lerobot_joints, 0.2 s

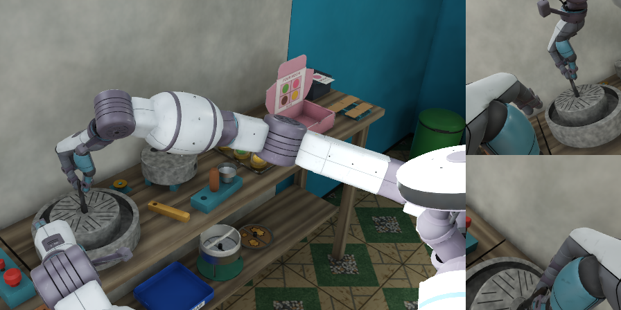R joints 140 4 -69 53 50 -91 55, 1026 69 976, 2 0 -100, 97 -23 2, 0, tips 22 43 153, 25 68 155, 9 55 79. L joints 123 59 -56 89 99 -57 -2, 902 295 971, 22 -37 -90, -79 47 -39, 119, tips 21 14 152, 30 -130 154, 6 -130 154. Torso joints 159. Base. Camera 359 891 1722, 27 -79 -55, -94 -34 2
{"right_j1.pos": 140.4, "right_j2.pos": 4.0, "right_j3.pos": -69.3, "right_j4.pos": 52.7, "right_j5.pos": 50.1, "right_j6.pos": -90.9, "right_j7.pos": 55.4, "right_grip.pos": 0, "right_thumb_x.pos": 22.0, "right_thumb_y.pos": 42.6, "right_thumb_z.pos": 152.7, "right_index_x.pos": 25.3, "right_index_y.pos": 68.5, "right_index_z.pos": 154.9, "right_middle_x.pos": 8.6, "right_middle_y.pos": 55.4, "right_middle_z.pos": 78.8, "left_j1.pos": 122.9, "left_j2.pos": 58.7, "left_j3.pos": -55.8, "left_j4.pos": 89.5, "left_j5.pos": 98.8, "left_j6.pos": -56.6, "left_j7.pos": -2.4, "left_grip.pos": 100, "left_thumb_x.pos": 21.5, "left_thumb_y.pos": 13.6, "left_thumb_z.pos": 151.9, "left_index_x.pos": 29.9, "left_index_y.pos": -129.6, "left_index_z.pos": 153.6, "left_middle_x.pos": 5.8, "left_middle_y.pos": -130.2, "left_middle_z.pos": 154.5, "t1.pos": 159.3, "forward.pos": 0.0, "left.pos": 0.0, "turn_left.pos": 0.0}

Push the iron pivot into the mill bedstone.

{"right_j1.pos": 140.1, "right_j2.pos": 4.7, "right_j3.pos": -70.8, "right_j4.pos": 53.8, "right_j5.pos": 50.9, "right_j6.pos": -90.1, "right_j7.pos": 56.5, "right_grip.pos": 0, "right_thumb_x.pos": 24.4, "right_thumb_y.pos": 55.6, "right_thumb_z.pos": 148.7, "right_index_x.pos": 27.4, "right_index_y.pos": 54.8, "right_index_z.pos": 149.6, "right_middle_x.pos": 8.6, "right_middle_y.pos": 55.4, "right_middle_z.pos": 78.7, "left_j1.pos": 123.0, "left_j2.pos": 58.7, "left_j3.pos": -55.8, "left_j4.pos": 89.5, "left_j5.pos": 98.8, "left_j6.pos": -56.7, "left_j7.pos": -2.3, "left_grip.pos": 100, "left_thumb_x.pos": 21.5, "left_thumb_y.pos": 13.6, "left_thumb_z.pos": 151.9, "left_index_x.pos": 29.9, "left_index_y.pos": -129.6, "left_index_z.pos": 153.6, "left_middle_x.pos": 5.8, "left_middle_y.pos": -130.2, "left_middle_z.pos": 154.5, "t1.pos": 158.7, "forward.pos": -0.2, "left.pos": -0.2, "turn_left.pos": 0.0}
